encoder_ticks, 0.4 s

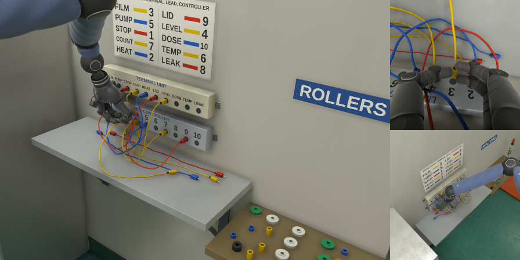R joints 103 16 -120 89 -58 -9 62, 920 -13 95, 37 0 -93, -19 98 -8, 4, tips 0 -15 160, 15 9 161, -15 13 161. Torso joints 724. Base. Camera 162 -1105 697, 66 61 -43, 70 -72 5
3214,2229,686,3065,1390,1943,2748,4,0,-15,160,15,9,161,-15,13,161,724,0,0,2048

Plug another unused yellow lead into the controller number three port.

3211,2224,686,3050,1392,1944,2741,0,0,0,151,15,-3,154,-15,1,154,724,0,0,2048
